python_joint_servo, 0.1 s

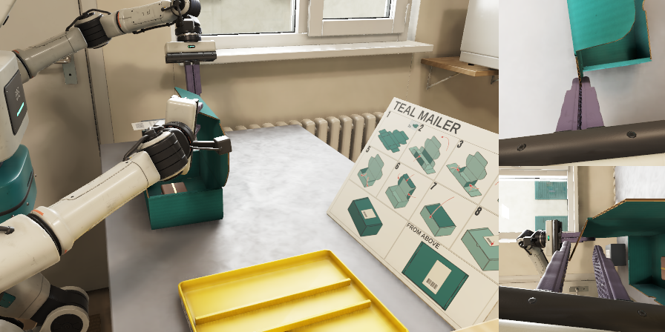R joints 45 72 -40 114 -32 35 -147, 491 -141 241, 39 92 -6, -16 0 -99, 35. L joints 111 28 -94 67 -61 91 -49, 547 115 192, -1 -31 -95, -100 2 0, 2. Torso joints 222. Base. Camera 317 -999 500, 30 87 -39, 95 -32 0
right.servo_j([0.788, 1.252, -0.695, 1.983, -0.555, 0.609, -2.560])
right.gripper.move(0.035)
left.servo_j([1.943, 0.489, -1.647, 1.173, -1.056, 1.589, -0.861])
left.gripper.move(0.002)
torso.move(0.222)
base.move(0.000, 0.000, 0.000)

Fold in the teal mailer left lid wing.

right.servo_j([0.981, 1.329, -0.775, 1.933, -0.617, 0.764, -2.149])
right.gripper.move(0.036)
left.servo_j([1.943, 0.486, -1.647, 1.168, -1.055, 1.593, -0.862])
left.gripper.move(0.000)
